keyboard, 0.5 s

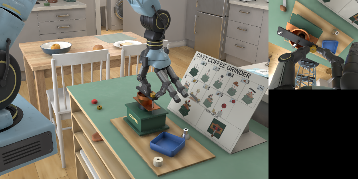R 76 476 1094, 0 100 0, 79 0 -61, 20, tips 0 -23 176, 30 121 160, 0 20 177, -30 124 158. Camera 1445, 0 39 92, 100 0 0

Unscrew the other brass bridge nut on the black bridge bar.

> a1 w1 q36 x17 thumb 0 4 -2 index 0 -15 10 middle 0 -5 -2 ring 0 -11 8
